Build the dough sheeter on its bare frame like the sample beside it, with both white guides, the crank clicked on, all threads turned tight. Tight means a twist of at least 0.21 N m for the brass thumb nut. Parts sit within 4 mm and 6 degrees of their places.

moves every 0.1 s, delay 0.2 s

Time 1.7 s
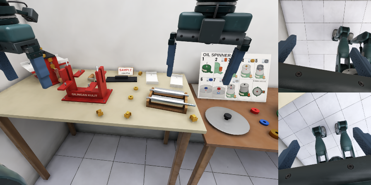C533 R530535319500600499594500467110e582491266 L429539325500600499594500466110e380503272 E519533

hold
R500498500 L500498500
R500491500e500491500 L500491500e500491500
R500483500e500482500 L500483500e500482500
R500476500e500477500 L500476500e500477500
R500473500e499477500 L500473500e501475500
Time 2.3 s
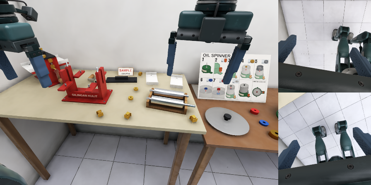C533 R530534319500600499594500467110e582492266 L429539325500600499594500466110e380504271 E519533

R500474500e499477500 L500474500e501476500
R500477500e499477500 L500477500e501477500
R500479500e500478500 L500479500e500478500
R500479500e500478500 L500479500e500479500
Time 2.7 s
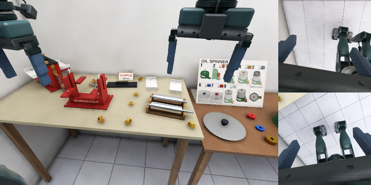C533 R530533319500600499594500467110e581492266 L429538325500600499594500466110e380504271 E519533

R500483500e501480500 L500483500e499481500
R500490500e502485501 L500490500e498488501
hold
hold
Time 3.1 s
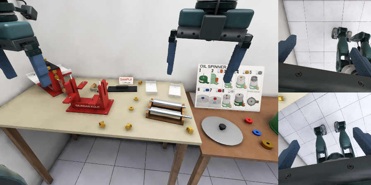C533 R530534319500600499594500467110e582492266 L429539325500600499594500466110e380504271 E519533

R500500500
hold
R500499500500500500460
R511501502500504500460
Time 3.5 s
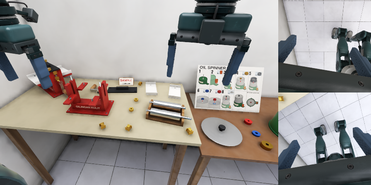C533 R530535319500600499594500467110e582491266 L429540325500600499594500466110e380504272 E519533

R528503505500512500460
R543513506500519500462
R549527505500524500500
R549538503500528500500e532512485
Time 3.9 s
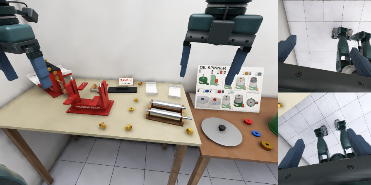C533 R537536321500600499590500456082e585492265 L429540325500600499594500466110e380504272 E519533

R548541501500530500500e530512484
R547541498500532500500e529513484
R546543497500533500500e527514484
R545545496500534500500
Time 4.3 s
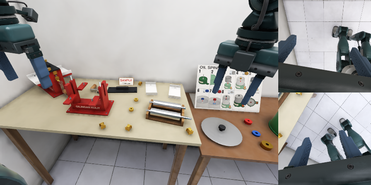C533 R558551322500600499564500424058e598497259 L429539325500600499594500466110e380504272 E519533

R544545496500534500500
R544545495501533500500
R543546495500531500500
R543546496500529500500e519525490
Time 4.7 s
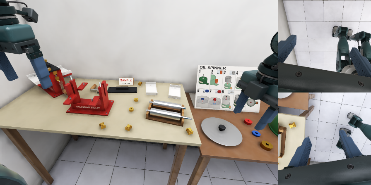C533 R577571320499600500520500402058e609504253 L429539325500600499594500466110e380504272 E519533

R542546497500527499500e519532492
R537541497500522499500e516531494
R528532498500515500500
R517519500501508500500
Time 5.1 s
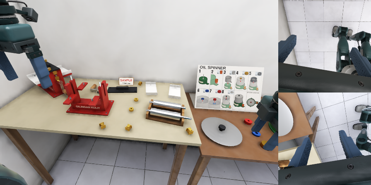C533 R595590318500600500479500402058e617515248 L429539325500600499594500466110e380503272 E519533

R507507500
R501501500500500499500
hold
hold
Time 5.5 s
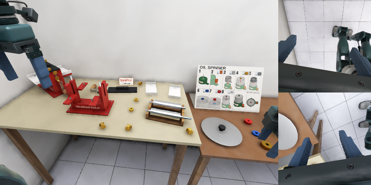C533 R601597317500600500468500405058e620521247 L429539325500600499594500466110e380504272 E519533

R500499500
hold
R500499500
hold
hold
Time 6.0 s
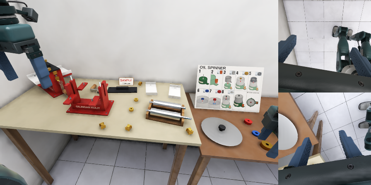C533 R601597317500600500469500405058e620521247 L429539325500600499594500466110e380503272 E519533

hold
B500501500
B501504500
B503507501
B505511501
B507515501
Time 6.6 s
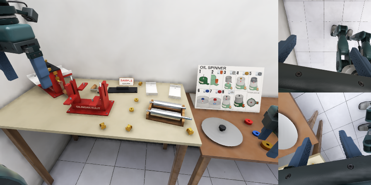C533 R601597317500600500469500405058e620521247 L429539325500600500594500466110e380504272 E519533

B508519501
B509522502
B510524502
B511527503
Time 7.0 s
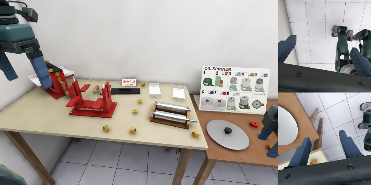C533 R601597317500600500469500405058e621521246 L429539325500600499594500466110e381503271 E519533

B512530503
B513533503
B514535503
B515536503
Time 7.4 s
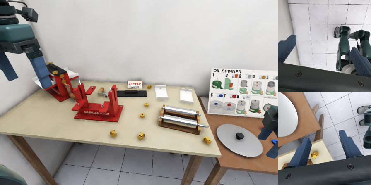C533 R601597317500600500469500405058e621521246 L429539325500600500594500466110e381503271 E519533

B516537503
B516538503
B516539503
B516540503
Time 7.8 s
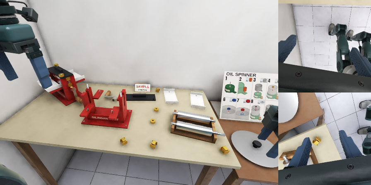C533 R601597317500600500469500405058e622521245 L429539325500600499594500466110e381503270 E519533

B516540504
B516540504
B516539503
B516538503
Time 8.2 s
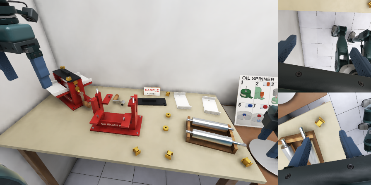C533 R601597317500600500469500405058e622521245 L429539325500600499594500466110e382503270 E519533

B515536503
B514534503
B513532503
B513530503
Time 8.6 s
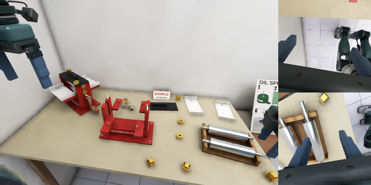C533 R601597317500600500469500405058e621521245 L429539325500600499594500466110e381503270 E519533

B512528502
B510525502
B508522502
R500499500 B507518502
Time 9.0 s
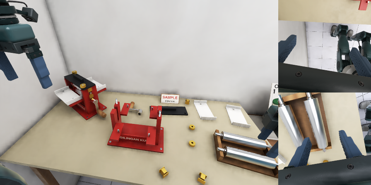C533 R601597317500600500469500405058e621521246 L429539325500600499594500466110e381503271 E519533

B506515501
B505511501
B504507500
B502504500
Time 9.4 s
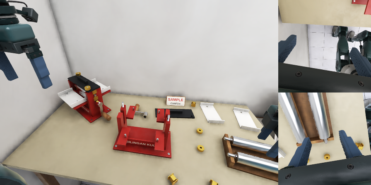C533 R601597317500600500469500405058e620521247 L429539325500600499594500466110e380503271 E519533

hold
hold
hold
hold
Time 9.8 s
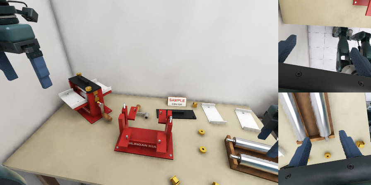C533 R601597318500600500469500405058e620521247 L429539325500600499594500466110e380503272 E519533

hold
R501502500
R508510498
R515521496500501500500
R518532495e507522497
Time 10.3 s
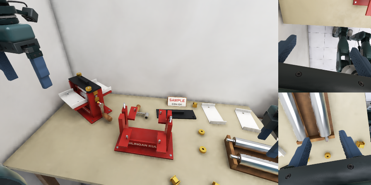C533 R602597318500600500469500405058e620521247 L429539325500600499594500466110e380504272 E519533

R516538496500502500500e507526497
R509537497e503520502
R503532499
R501527500
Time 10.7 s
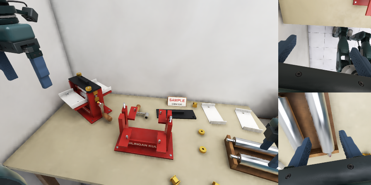C533 R608611316500600500467500406058e622528246 L429539325500600499594500466110e380504272 E519533

R500522500
R500513500
hold
hold
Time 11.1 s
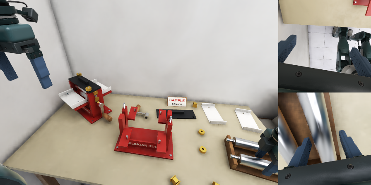C533 R608622315500600500467500406058e622534248 L429539325500600499594500466110e380503272 E519533

hold
R500500500500500500460
R500500500500500500460
R500500500500500500460
R500500500500500500460
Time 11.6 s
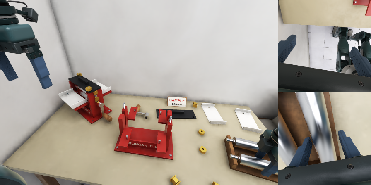C533 R608622315500600500467500406051e622534248 L429539325500600499594500466110e380504272 E519533

R499501498500500500460
hold
R499492499
R499477499
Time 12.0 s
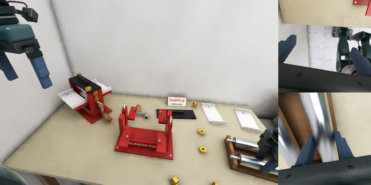C533 R609622316500600501467501406039e622534248 L429539325500600499594500466110e380504272 E519533

R491459505
R479449513500499500500
R467451521500498500500e486477518
R459457527500497500500e480479527
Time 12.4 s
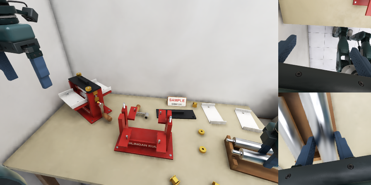C533 R606611317500600500467500406039e622531247 L429539325500600499594500466110e380503272 E519533

R455463528e476481530
R452467528500497500500
R451470528500497500500
R449472528501497500500
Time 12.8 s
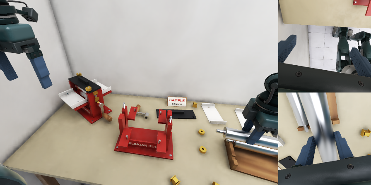C533 R589595328500600500470500405039e615522257 L429539325500600499594500466110e380503272 E519533

R448474526501497500500
R447476525500497500500
R446479524500497499500
R444482522500497499500
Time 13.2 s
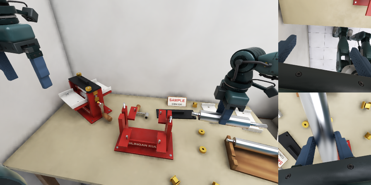C533 R567584339500600500474500403039e601518270 L429539325500600499594500466110e380503272 E519533

R442484520501497500500e452496523
R441486518501497500500e450498520
R440489514e448501517
R438494510500498500500e447505514
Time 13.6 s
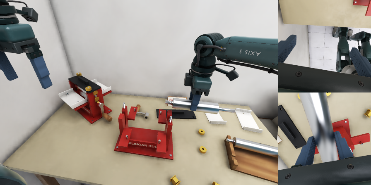C533 R543577349500600500478500402039e582517281 L429539325500600499594500466110e380503272 E519533

R438499504500497500500e449507510
R438502499e452507505
R446505494501498500500e461507503
R459506492e473505501
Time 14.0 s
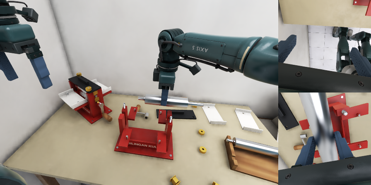C533 R517576352500600500482500402039e560519288 L429539325500600499594500466110e380503272 E519533

R476504493500499500500e484503500
R490501497e492501500
Re498499499
hold
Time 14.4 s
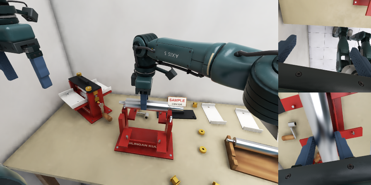C533 R502578349500600500484500401039e547521289 L429539325500600499594500466110e380503272 E519533

hold
hold
R500505498
R500513497
R501517497
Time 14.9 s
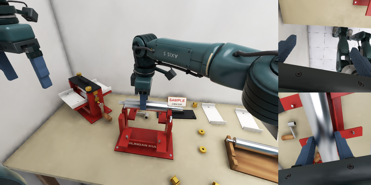C533 R502579349500600500484500401039e547521289 L429539325500600499594500466110e380503272 E519533

R501516497
R501513498
R500510499
R500509499
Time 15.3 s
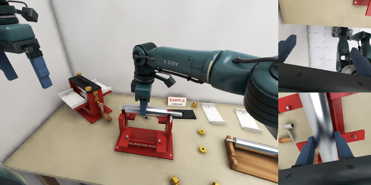C533 R502585348500600500484500401039e549524289 L429539325500600499594500466110e380503272 E519533

R500512499
R500520500
R500528500
R500533500
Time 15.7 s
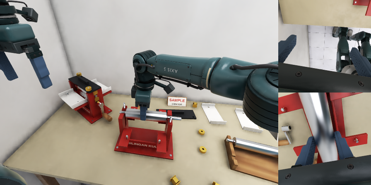C533 R502591348500600500484500401039e550526290 L429539325500600499594500466110e380503272 E519533

R500531500
R500521499
R501509499
R500501500
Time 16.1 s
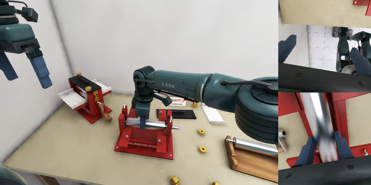C533 R502604348500600500484500401039e549534291 L429539325500600499594500466110e380503272 E519533

R500499500
hold
hold
R500500499499500500512
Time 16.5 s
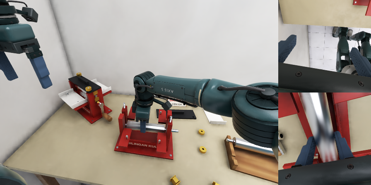C533 R502607348500600500484500401039e549535291 L429539325500600499594500466110e380503272 E519533

hold
hold
hold
R500492500
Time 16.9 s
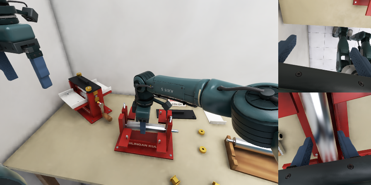C533 R502607348500600500484499401051e549536291 L429539325500600499594500466110e380503272 E519533

R500476500
R503465491500501500500
R507465473500504500500
R514474457501506500500e543459490
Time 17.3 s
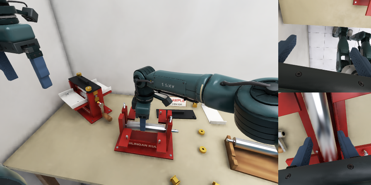C533 R502601348500600500483499401051e549533291 L429539325500600499594500466110e380503272 E519533

R521486447500508500500e548462485
R529498444500510500500
R537506448499511500500
R545511454499511500500
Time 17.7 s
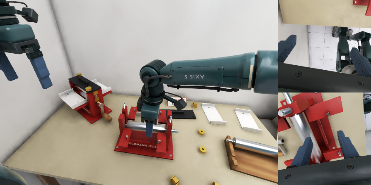C533 R509592330500600501474501403051e565518287 L429540325500600499594500466110e380504272 E519533

R552516462499511500500
R555520469499511500500e546496474
R557522475499511500500
R557523478500510500500
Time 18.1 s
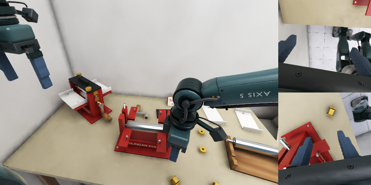C533 R528597311500600501459501409051e586511278 L429540325500600499594500466110e380504272 E519533

R557525481500509500500
R552523483499508500500e539519471
R541519488499505500500e532521475
R527512492500503499500e522518482
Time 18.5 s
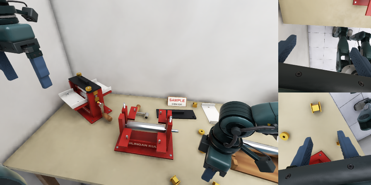C533 R552607303500600501446500416051e604513265 L429539325500600499594500466110e380504272 E519533

R512506496
R503501499
hold
hold
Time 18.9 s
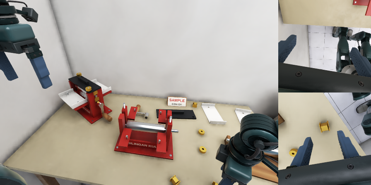C533 R562611299500600500443500418051e614520257 L429539325500600499594500466110e380504272 E519533

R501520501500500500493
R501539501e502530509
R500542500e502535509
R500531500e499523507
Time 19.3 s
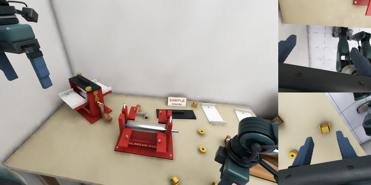C533 R562617300500600500443500418044e614522258 L429539325500600500594500466110e380504272 E519533

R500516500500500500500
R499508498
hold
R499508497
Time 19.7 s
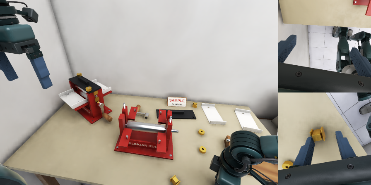C533 R562626301501600501443502418045e614531262 L429539325500600500594500466110e380504272 E519533

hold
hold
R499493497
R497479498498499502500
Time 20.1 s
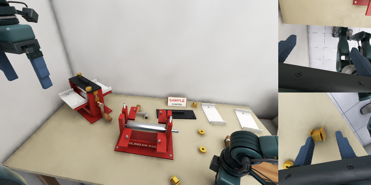C533 R562626301502600502443502418045e614531262 L429539325500600500594500466110e380504272 E519533

R488467507498496503500
R479467513498493503500
R484479511
R494492504
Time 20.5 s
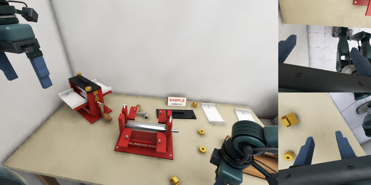C533 R559616302499600500446499416044e614528260 L429539325500600500594500466110e380503272 E519533

R500499500
hold
hold
hold
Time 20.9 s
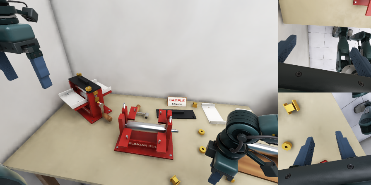C533 R556613304498600499449498414044e611526262 L429539325500600499594500466110e380503272 E519533

R500501500
hold
R500501500
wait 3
B500497500
B500491501
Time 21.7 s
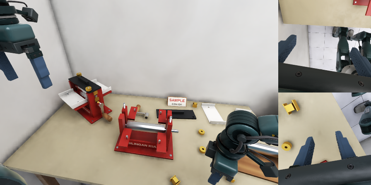C533 R556613304498600499448498414044e611526262 L429539325500600499594500466110e380504272 E519533

R501500500 B501483503
B501477504
B501477503
B500482502
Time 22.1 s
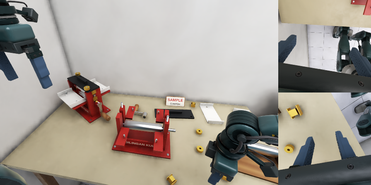C533 R556613304498600499448498414044e610526263 L429539325500600499594500466110e379504272 E519533

B500491501
hold
hold
hold
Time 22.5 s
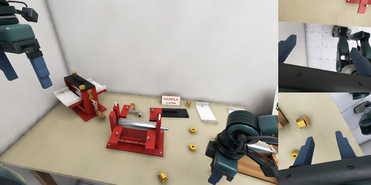C533 R556613304498600499448498414044e611526263 L429539325500600500594500466110e379504272 E519533

hold
hold
hold
R508494505497488493500
R517490511495476486500
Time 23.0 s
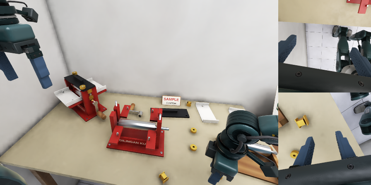C533 R556613304498600499448498414044e611526262 L429539325500600499594500466110e380503272 E519533

R520494517495470482500
R519501519497472482500
R513503513498483488500
R505501505499494496500
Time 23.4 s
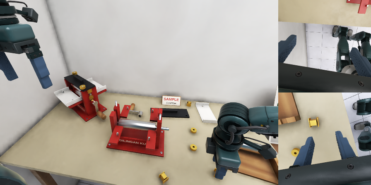C533 R562611308515599495474500403044e606523267 L429539325500600499594500466110e380504272 E519533

R501500500500499500500
hold
R501503500
R508519500
